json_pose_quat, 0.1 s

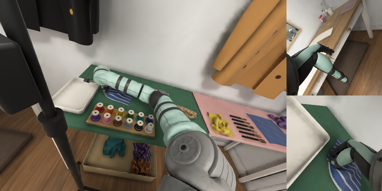R 638 -454 12, 0 -1 -100, 53 -85 1, 0, tips 13 31 103, 18 45 104, 4 42 105. L 666 221 168, 0 0 -100, -99 -16 0, 81, tips 13 10 103, 18 -89 104, 3 -89 105. Base. Head -55 30. Camera 210 -75 501, 31 -71 -63, -78 -57 26
{"right": {"position": [0.638, -0.454, 0.012], "rotation": [0.003, 0.961, 0.276, 0.001], "gripper": 0.000, "thumb": [0.013, 0.031, 0.103], "index": [0.018, 0.045, 0.104], "middle": [0.004, 0.042, 0.105]}, "left": {"position": [0.666, 0.221, 0.168], "rotation": [0.002, 0.762, -0.647, 0.000], "gripper": 0.081, "thumb": [0.013, 0.010, 0.103], "index": [0.018, -0.089, 0.104], "middle": [0.003, -0.089, 0.105]}, "base": [0.000, 0.000, 0.000], "head": [-0.961, 0.522]}

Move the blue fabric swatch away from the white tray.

{"right": {"position": [0.637, -0.456, 0.015], "rotation": [-0.007, 0.961, 0.278, 0.013], "thumb": [0.015, 0.047, 0.097], "index": [0.017, 0.036, 0.100], "middle": [0.004, 0.035, 0.101]}, "left": {"position": [0.666, 0.220, 0.168]}}
